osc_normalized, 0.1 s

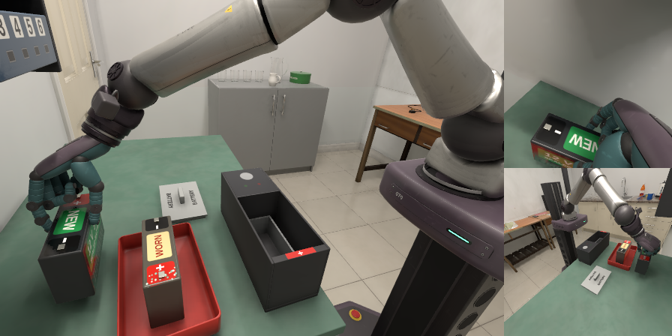R 736 -125 133, 0 31 -95, 100 -1 0, 28, tips 13 17 124, 15 76 125, 6 44 67, -10 40 59, -21 40 54. Base. Camera 591 269 410, -32 -83 -46, -94 33 6

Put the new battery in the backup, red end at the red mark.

[-0.094, 0.018, 0.109, -0.004, 0.009, 0.112, 0.73, 0.000, 0.000, 0.000, 0.000, 0.000, 0.000, 0.000, 0.000, 0.000, 0.000, 0.000, 0.000, 0.000, 0.000, 0.000, 0.000, 0.000, 0.000]
